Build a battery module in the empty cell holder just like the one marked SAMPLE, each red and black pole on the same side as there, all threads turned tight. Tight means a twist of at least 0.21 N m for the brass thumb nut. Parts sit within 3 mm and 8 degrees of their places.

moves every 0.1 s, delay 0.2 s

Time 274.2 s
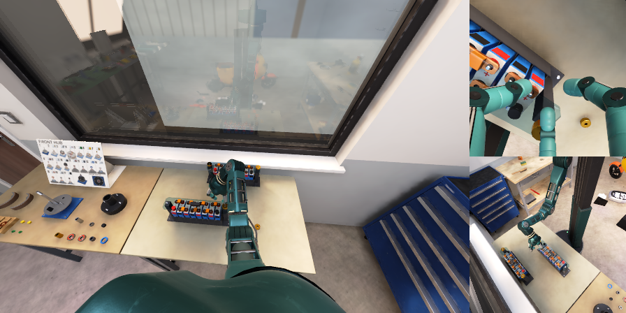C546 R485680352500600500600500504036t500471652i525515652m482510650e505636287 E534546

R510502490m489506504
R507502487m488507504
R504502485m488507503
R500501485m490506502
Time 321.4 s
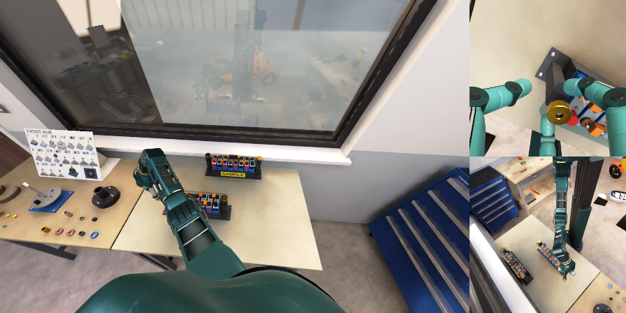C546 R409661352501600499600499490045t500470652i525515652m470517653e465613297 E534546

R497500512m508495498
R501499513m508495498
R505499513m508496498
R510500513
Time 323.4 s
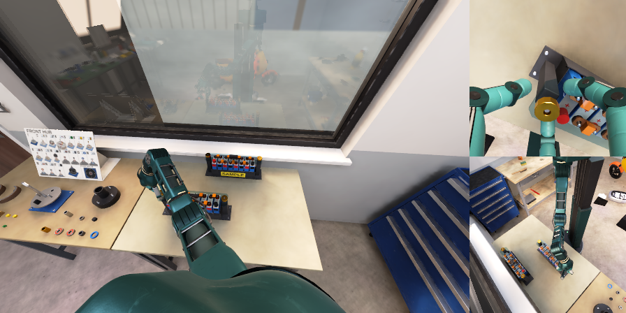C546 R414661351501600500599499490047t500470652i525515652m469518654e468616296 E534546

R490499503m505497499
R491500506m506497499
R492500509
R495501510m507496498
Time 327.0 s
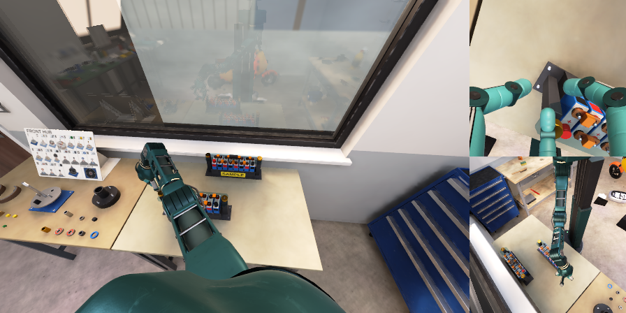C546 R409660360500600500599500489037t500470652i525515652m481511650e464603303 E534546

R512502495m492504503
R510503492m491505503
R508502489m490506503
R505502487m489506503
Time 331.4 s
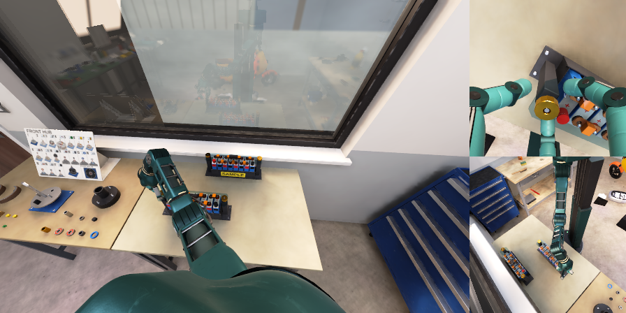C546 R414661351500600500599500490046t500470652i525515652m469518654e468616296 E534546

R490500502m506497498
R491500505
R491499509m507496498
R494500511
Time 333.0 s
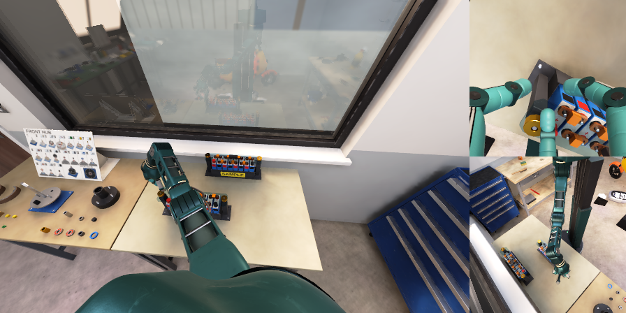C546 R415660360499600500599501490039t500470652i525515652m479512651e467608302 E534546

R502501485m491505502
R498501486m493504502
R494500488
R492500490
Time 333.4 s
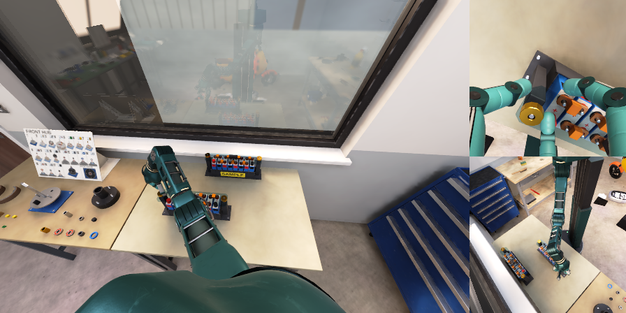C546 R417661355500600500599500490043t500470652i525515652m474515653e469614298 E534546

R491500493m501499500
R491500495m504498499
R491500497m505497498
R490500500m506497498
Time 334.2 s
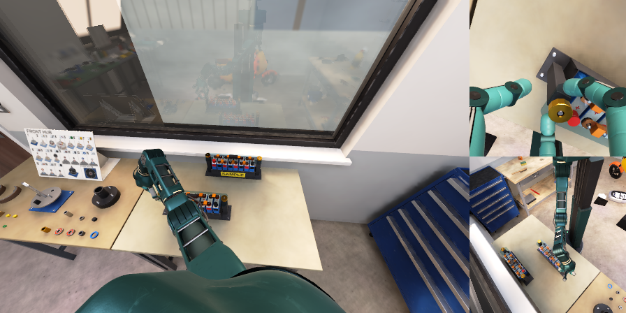C546 R410661351500600499599500490045t500470652i525515652m471517653e465614297 E534546

R497500512m505497499
R501500513
R505500513
R509501511
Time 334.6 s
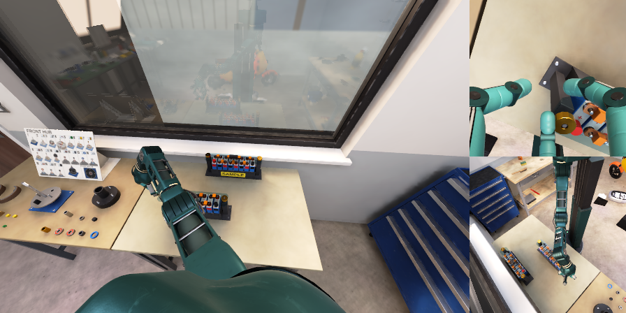C546 R406661356500600500599500489041t500470652i525515652m476514651e463607300 E534546

R512501510m499501500
R514502506m497502501
R515502503m496502502
R514502498m494503502
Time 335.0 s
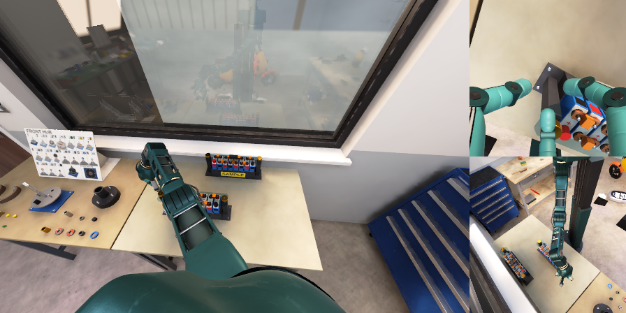C546 R409660360500600500599500489038t500470652i525515652m480512650e464602303 E534546

R513501494m494504502
R511502490m493504502
R508502488m492505503
R505502487
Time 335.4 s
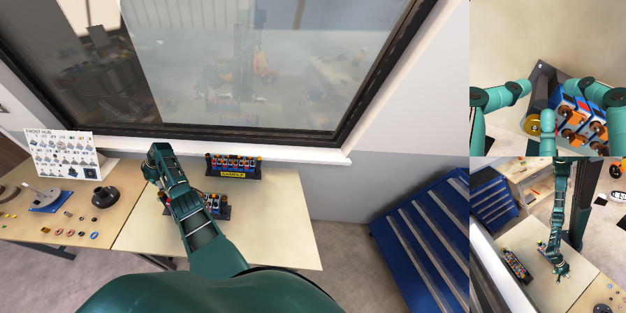C546 R415660359500600500599501490039t500470652i525515652m479512651e467608302 E534546

R501502486m491505503
R497501486
R495500488
R496500492
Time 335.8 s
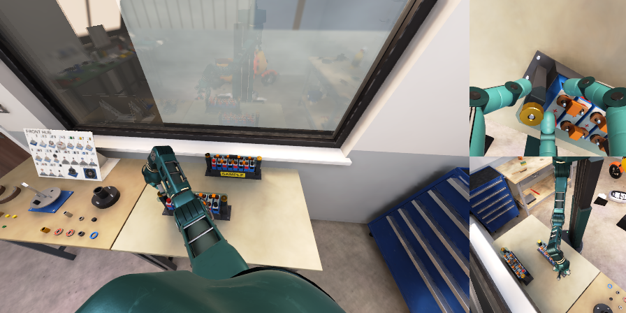C546 R416661355500600500599500490043t500470652i525515652m473516653e469614298 E534546

Rm500500499
Rm503498499
Rm504498498
R500500500m504497499
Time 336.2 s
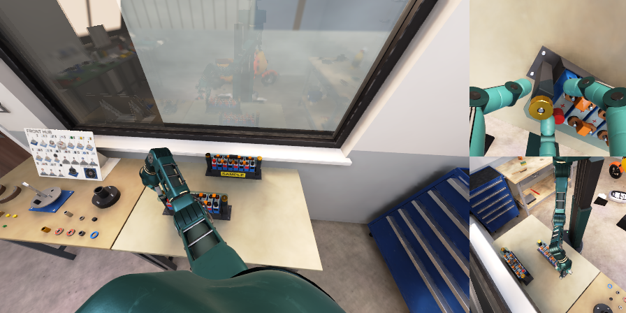C546 R416661353500600500599500490046t500470652i525515652m470517654e469616297 E534546

Rm505497498
R498499499m505497499
R495500497
R495500493m505497498
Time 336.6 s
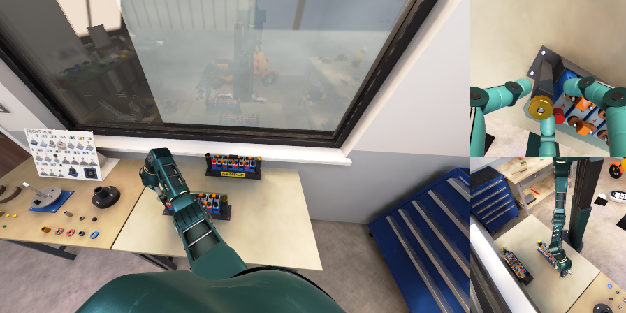C546 R415661352500600500599500490044t500470652i525515652m472516653e469616297 E534546

R500500489m506497498
R503500490500492500500m503499499
R502500495500478500500t500503499i495497499m504498499
R501500499500469500500t500507498i491495497m507496498
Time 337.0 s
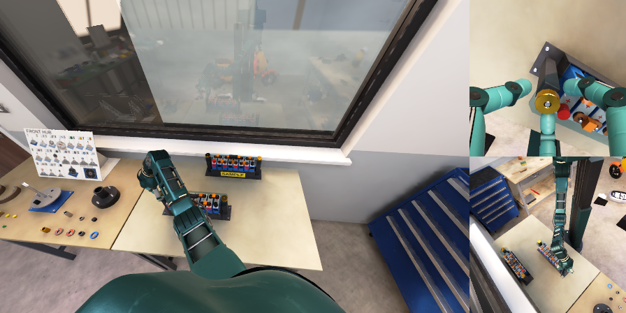C546 R415661349500600500600500491041t500470652i525515652m476514651e469618295 E534546

R501500500500466500500t500500501i501500500m498501501
R500500500499466500500t500501500i498499500m502499500
R500499500499466500500t500504499i495497499m505497499
R500499500500474500500t500508497i490494496m510494496
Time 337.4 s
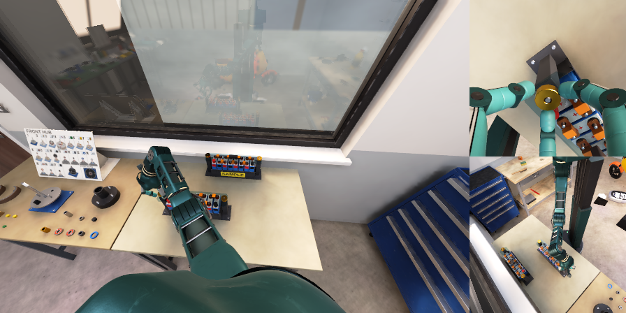C546 R415661348500600500593500537034t500473652i521512651m478512651e467613299 E534546

R500499500500488500500t500499501i503502501m497502501
Ri505503502m494503502
Rt500495503i506504503m493504503
R500500499500500500500t500498501i503502501m497502501
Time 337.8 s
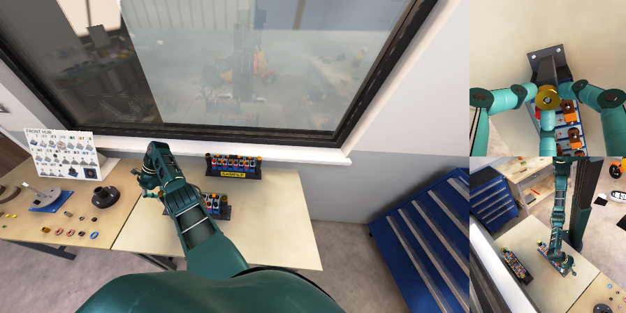C546 R415661348500600500578500563029t500476651i520511651m481511651e465603304 E534546

R500500500500508500500t500497500i503502500m497502500
R500500500500522500500
R500500500500531500500
R500500499500534500500t500499500
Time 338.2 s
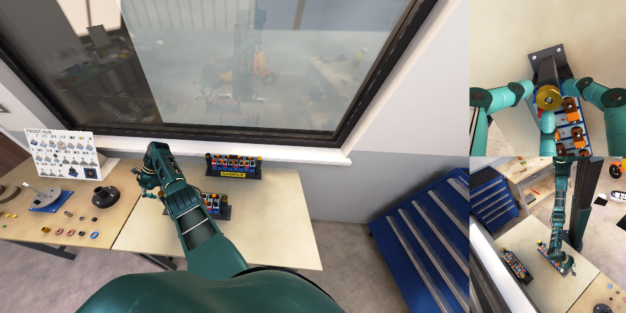C546 R415661348500600500583500555040t500472653i524514653m475514652e465604303 E534546

R500500499501534500500
R500500500501534500500
R498500503500526500500
R496500508500512500500
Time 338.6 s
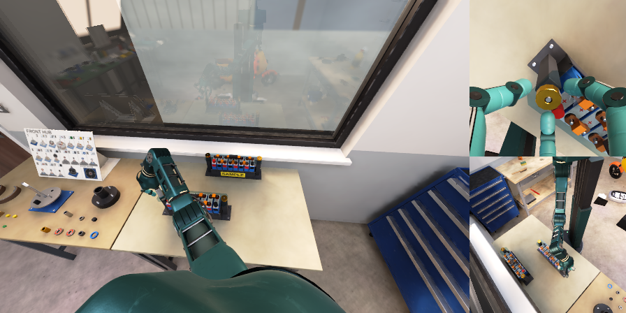C546 R415661348500600500600500507043t500471652i526515653m474515652e468616297 E534546

R493500509
R491500505
R490500501
R490500501m504497499
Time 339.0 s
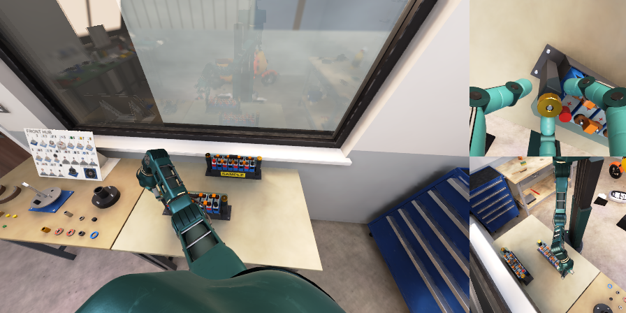C546 R413661351500600499599500490045t500471652i526515653m471517653e467616296 E534546

R490500503m505497499
R491500506
R493499510m506497499
R495500511
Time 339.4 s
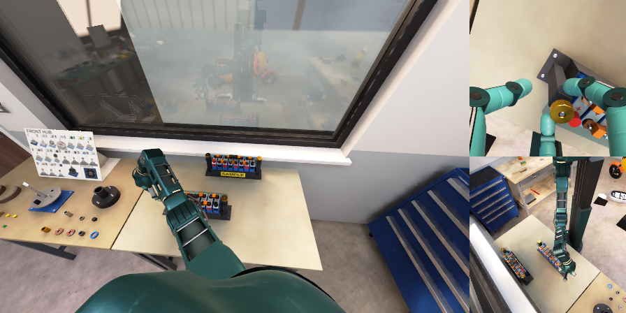C546 R408661352500600500600500490044t500471653i526515653m472516653e465613297 E534546

R498500512m504498499
R502500513
R507500513
R510500510
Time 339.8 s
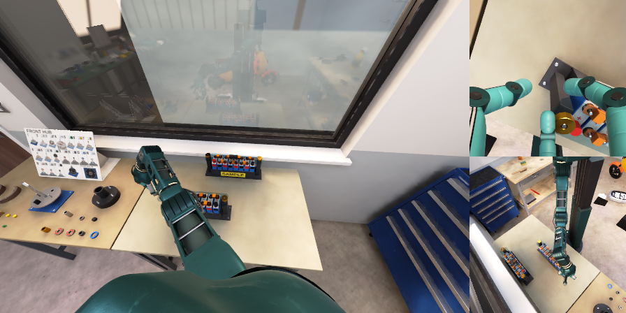C546 R406660356500600500600500490041t500471653i526515653m476514652e463606301 E534546

R513501508m499501500
R514502504m497502501
R515502500
R513501496m495503502
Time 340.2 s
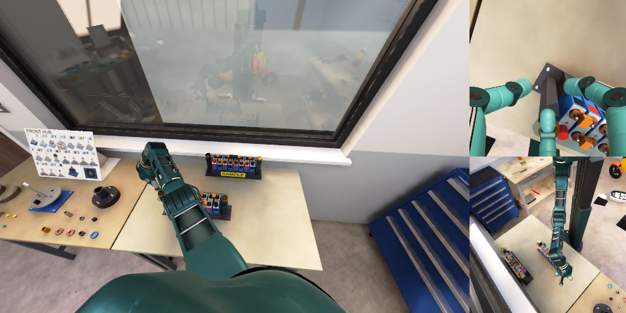C546 R410660360500600500600500490039t500471653i526515653m479512651e464603303 E534546

R511502493m494504502
R509502490m493504502
R506501487m492504502
R502501486m492505502
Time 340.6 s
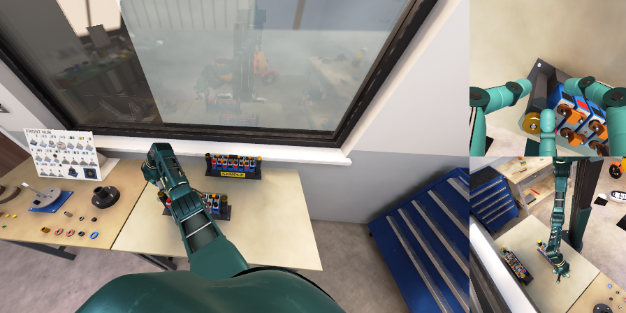C546 R415660359500600500600500490039t500471653i526515653m479512651e467609302 E534546

R499501486m492504502
R495500487
R492500489
R491499491
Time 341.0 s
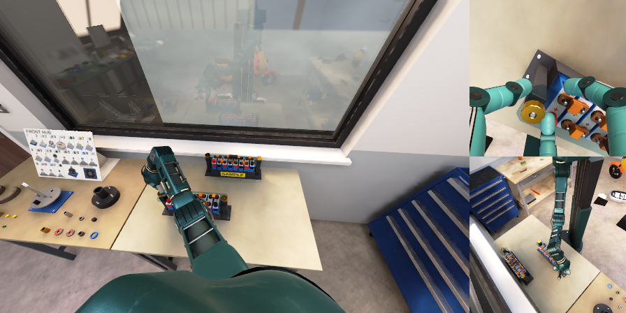C546 R416661354500600500600500490044t500471653i526515653m472516653e469615298 E534546

R495499491m502499500
R501500489m504498500
R505501490500492500500t500502500i498499500m504498499
R503500495500479500500t500505498i493496498m507496497
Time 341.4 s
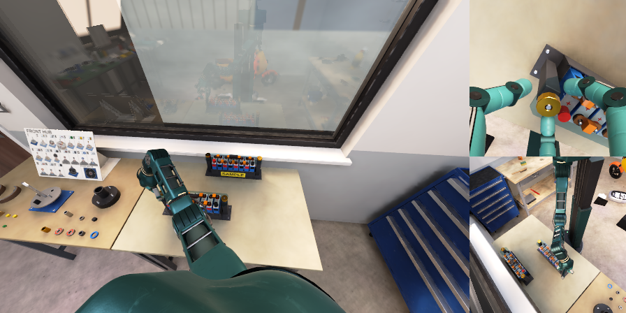C546 R414660350500600500600500490046t500471653i526515653m470517654e468617296 E534546

R501500499500469500500t500501500i499500500m502499499
R499499501499466500500t500503499i496498498m506497498
R500500501499466500500t500500501i501501501m500500501
R500499500500466500500i499499500m501499500
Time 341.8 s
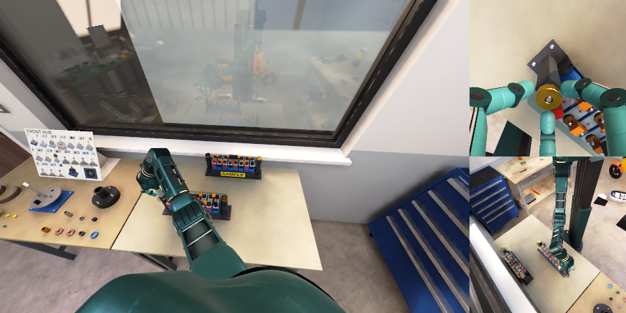C546 R415661348500600501597500525037t500473652i522513652m475514652e468616297 E534546

R500499499500473500500t500504499i495497499m504498499
Rt500499500i501500500m501500500
R501500500500497500500i502501501m500500501
R501500500
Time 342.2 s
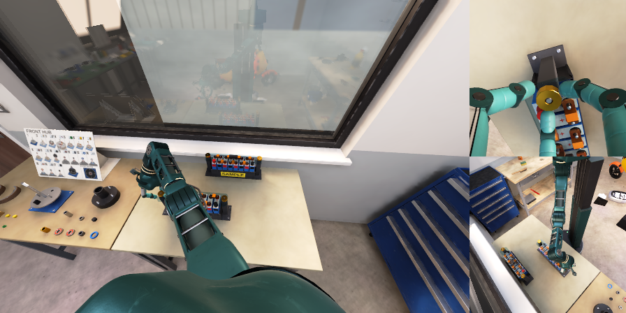C546 R415661348500600500578500563032t500476652i520512651m478513651e465604303 E534546

hold
hold
R501500501
R501501501t500505500i495497500m505497500
Rt500510500m509495500
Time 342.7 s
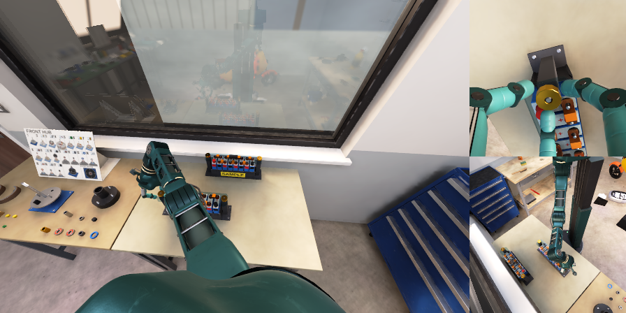C546 R415661348500600500577500564036t500473652i523513653m477513653e464603304 E534546

Rt500510500m505497500
Rt500502501i495497500m505497500
Rt500505497i494496497m508496496
Rt500515492i481489489m521488488
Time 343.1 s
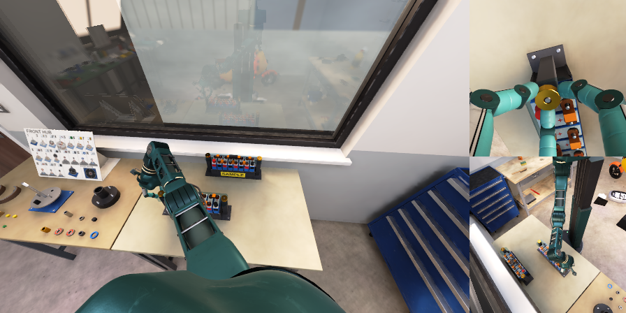C546 R415661348500600500577500564026t500480653i519511653m482511653e465603304 E534546

Rt500521489i476486484m526485483
hold
R500499500500505500500i477487486
R500499500500513500500
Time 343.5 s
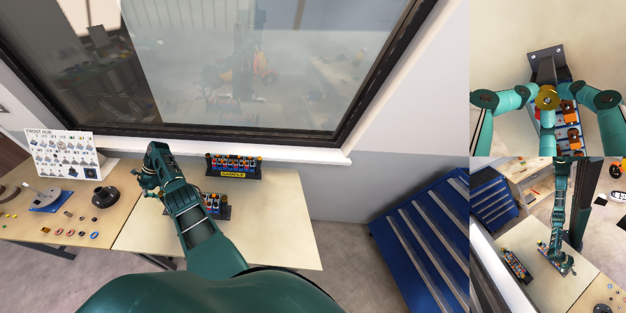C546 R415661348500600500577500564022t500480652i517510652m483510652e465603304 E534546

R500499500500519500500
R500499500500521500500
R500499500500521500500
R500499500500520501500
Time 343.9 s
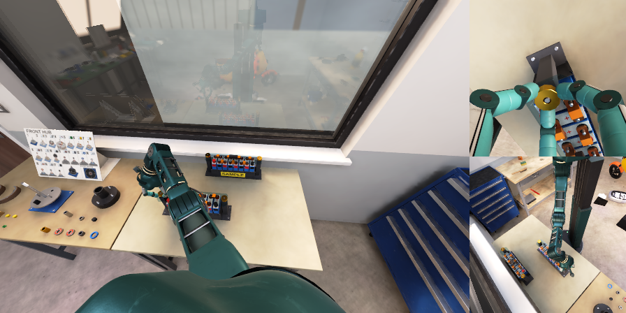C546 R415661348500600500589500546022t500480652i517510652m483510652e466608302 E534546

R500499500500520500500
R500499500500520500500
R500499500501520500500
R500499500501520500500
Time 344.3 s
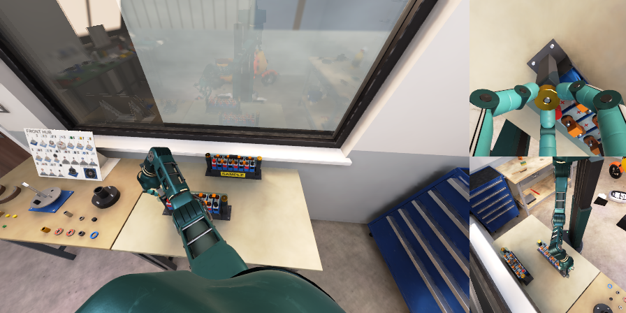C546 R415661348500600499599500516022t500480652i517510652m483510652e468615298 E534546

R500499500500520500500
R500499500500520500500
R500499500500521500500
R500499501501521500500
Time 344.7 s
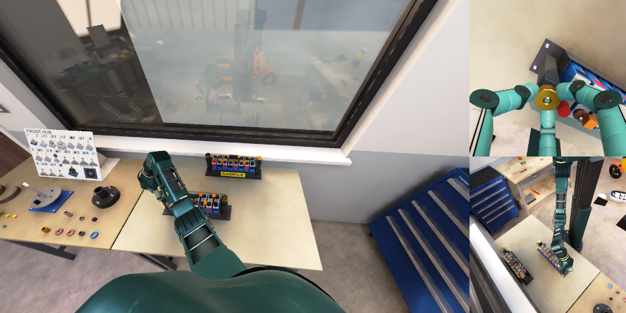C546 R415661348500600499599500486022t500480652i517510652m483510652e469619294 E534546

R500499501501520499500i478487486m524485484
R500499501500520499500t500521489i476486485m526484483
R500499501500516500500t500524487i474484482m528482480
Rt500526485i471482479m531480477
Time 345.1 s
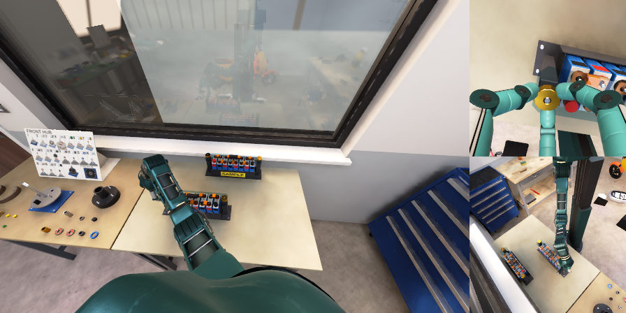C546 R415661348500600500590500456022t500480652i517510652m483510652e469623291 E534546

R500499501501502500500t500527484i469481477m532480475
Ri469481477m532480475
R500499501500500500500i469481477m532480475
Ri469481477m532480475
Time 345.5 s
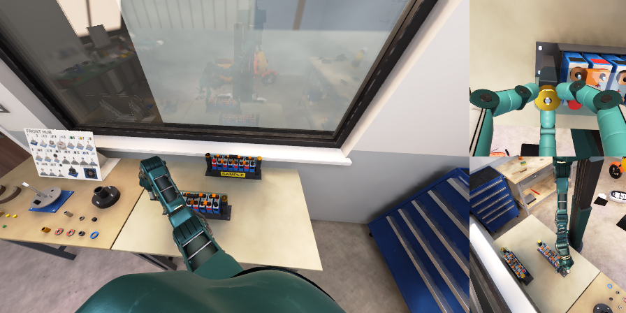C546 R415661348500600500584500446022t500481652i517510652m483510652e468624289 E534546

Ri469481477m532480475
Ri469481477m532480475
Ri469481477m532480475
Rt500514494i483490491m518489490
Rt500499500i499500500m501500500
Ri501500500m499500500
Rt500499500i501501500m499501500
Rt500499499i501501499m499500499
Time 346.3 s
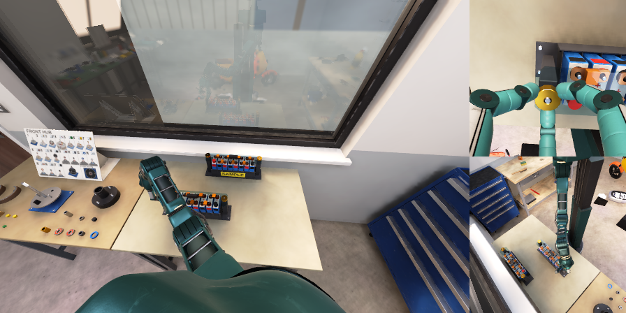C546 R415661348500600500585500447023t500480652i517510652m483510653e468623289 E534546

Rt500498499i502501499m499501499
Rt500495500i504502500m496502499
Rm496502499
hold
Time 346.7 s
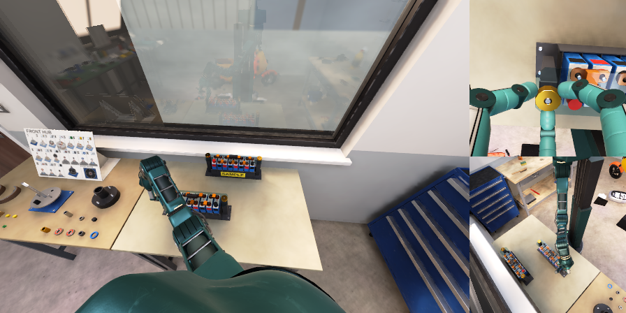C546 R415661348500600500585500447029t500477651i520511652m480512653e468623289 E534546

Rm499500500
R501500499500491500500
R501500499500474500500
R500500500500463500500
